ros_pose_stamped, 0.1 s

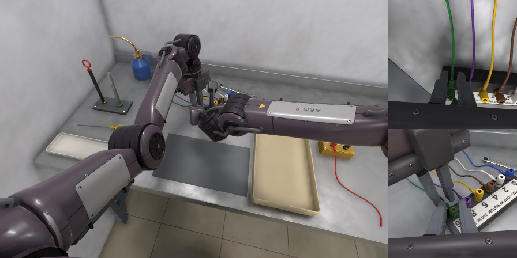R 634 102 73, 79 28 -55, 34 -94 0, 18. L 659 128 57, -16 -21 -97, 80 -60 0, 14. Camera 133 18 569, 62 15 -77, 23 -97 0
right_pose: {position: {x: 0.6337, y: 0.1019, z: 0.0729}, orientation: {x: -0.866, y: -0.152, z: -0.470, w: 0.081}}
right_gripper: {position: 0.0185}
left_pose: {position: {x: 0.6593, y: 0.1283, z: 0.0569}, orientation: {x: 0.887, y: 0.442, z: -0.117, w: 0.058}}
left_gripper: {position: 0.0140}

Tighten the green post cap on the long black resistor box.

right_pose: {position: {x: 0.6162, y: 0.0953, z: 0.0943}, orientation: {x: -0.866, y: -0.151, z: -0.470, w: 0.081}}
right_gripper: {position: 0.0215}
left_pose: {position: {x: 0.6599, y: 0.1285, z: 0.0790}, orientation: {x: 0.888, y: 0.442, z: -0.113, w: 0.059}}
